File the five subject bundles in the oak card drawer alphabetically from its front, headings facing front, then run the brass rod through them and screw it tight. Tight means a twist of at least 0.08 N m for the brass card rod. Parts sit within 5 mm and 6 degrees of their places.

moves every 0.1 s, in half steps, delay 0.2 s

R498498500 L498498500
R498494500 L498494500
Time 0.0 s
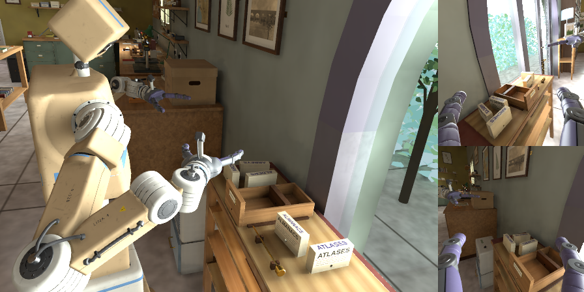C523 R500587440520507598598498480126t500426646i500574647e437603349 L461588549582507443442514420126t500575646i500426647e359614593

R498486500e502496504 L496486500e496484502
R496474498e502490508 L496474498e492468504
R496464498e502478508 L496464498e492458504
R496454500e506470506 L498456500e496452504
R498446500e508464504 L498448500e498446508
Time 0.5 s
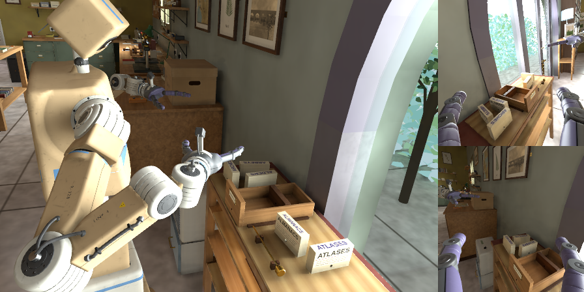C523 R500582440520507598598498480126t500426646i500574647e438601350 L461583549582507443442514420126t500575646i500426647e358608594

R498446500e508462502 L498446500e498444510
R498452500e506464502 L498450500e498450506
R498456500e504466504 L498456500e498456502
R498456498e502464504 L496456498e496456500
R496456498e500462502 L496456498e496454500
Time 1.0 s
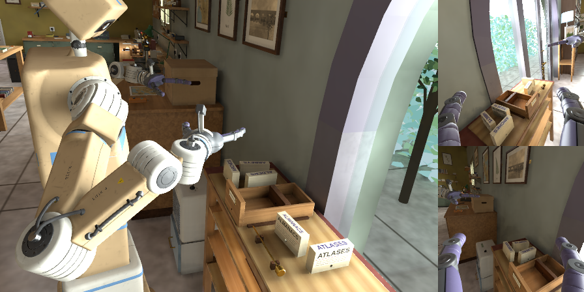C523 R500569440520507598598498480126t500426646i500574647e440591351 L461570549582507443442514420126t500575646i500426647e358594596

R496454500e502460502 L496454500e498454502
R496456500e502462502 L498458500e498456500
R498458500e502464502 L498458500e498456500
R498456498e502462502 L498456500e498454502
R498456498e502462502 L496456498e498456502
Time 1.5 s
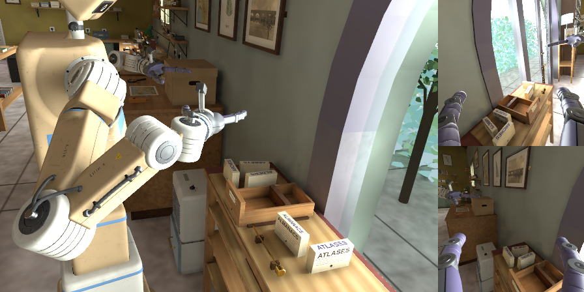C523 R500558440520507598598498480126t500426646i500574647e440580352 L461559549582507443442514420126t500575646i500426647e357582596

R496458500e502464502 L496458498e498458500
R496458500e502464504 L498458500e498456500
R498458500e500464504 L498460500e496456500
R498454500e502460502 L496454500e496452502
R496454498e502462502 L496454498e496454502
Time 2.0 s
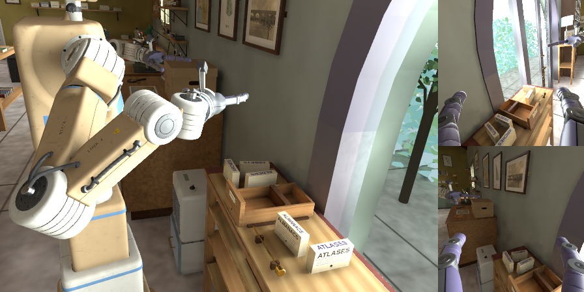C523 R500547440520507598598498480126t500426646i500574647e441570353 L461548549582507443442513420126t500575646i500426647e356570597

R496458498e500464504 L496458498e496456502
R498466500e498468506 L498466500e494460498
R498478500e498476506 L498476500e494470496
Le496484498
hold
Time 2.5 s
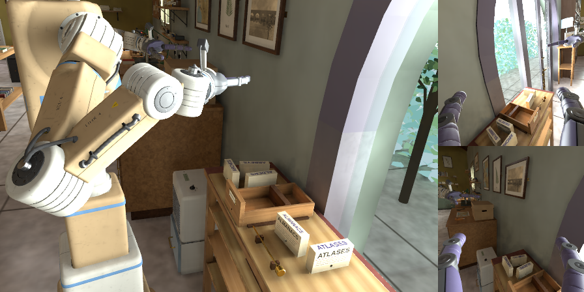C523 R500538440520507598598498480126t500426646i500574647e441561354 L461539549582507443442514420126t500575646i500426647e355559596

R496496498
hold
hold
L496504504510500498500
L494514512522502496500
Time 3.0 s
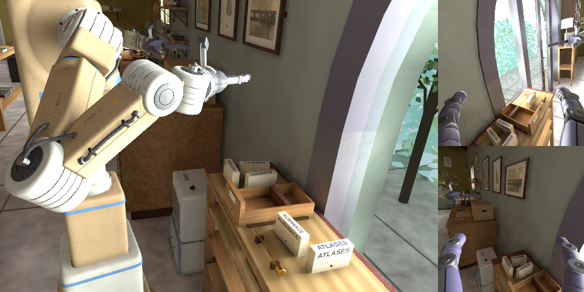C523 R500538440520507598598498480126t500426646i500574647e441561354 L461539549582507443442514420126t500575646i500426647e355558596

L494528526540506493500
L491544538558510491500
L491558546574516489500
L489566552584522487500
L489568556590528485500
